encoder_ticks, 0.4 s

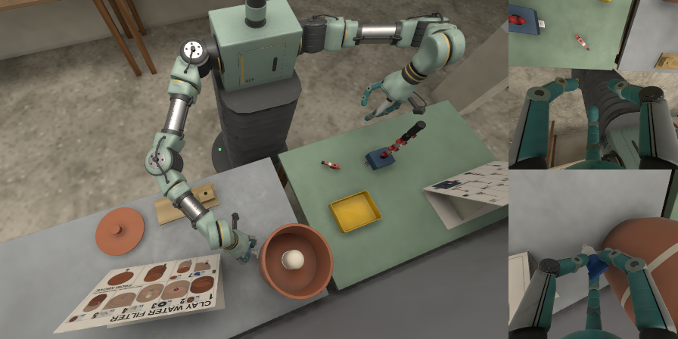R joints 73 34 -73 64 -120 84 138, 660 -220 93, 21 30 -93, 68 64 36, 21, tips 0 -16 146, 19 8 148, -16 11 146. L joints 111 64 -79 111 -105 130 -40, 385 292 374, -4 -25 -97, 66 -74 16, 52, tips 0 34 147, 29 -17 147, -29 -17 146. Torso joints 326. Base. Camera 721 -236 1008, -36 14 -92, 30 95 3
2874,2435,1217,2780,682,2999,3621,21,0,-16,146,19,8,148,-16,11,146,3310,2774,1148,3308,848,3524,1589,52,0,34,147,29,-17,147,-29,-17,146,326,0,0,2048

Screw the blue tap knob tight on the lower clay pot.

2866,2433,1235,2780,672,3007,3742,28,0,12,127,-27,-8,109,21,-15,111,3310,2774,1148,3309,848,3524,1589,52,0,34,146,30,-17,147,-29,-17,146,327,0,0,2048
